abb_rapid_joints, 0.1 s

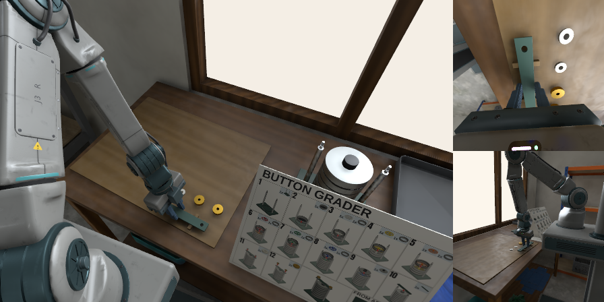R joints -32 53 -25 141 -51 -9 -17, 342 -18 33, -3 -24 -97, 99 -13 0, 25. Torso joints 589. Base. Camera 59 -264 753, 59 21 -78, 35 -94 2
MoveAbsJ [-32.2,53.1,-25.3,140.9,-50.9,-9.0,-17.0], vmax, fine, tool0;
g_MoveTo 25.4;
Set_torso [588.5];
Set_base [0.0,0.0,0.0];

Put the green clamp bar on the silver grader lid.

MoveAbsJ [-31.9,52.4,-25.1,141.1,-51.1,-8.5,-17.0], vmax, fine, tool0;
g_MoveTo 15.4;
Set_base [0.2,0.0,0.0];
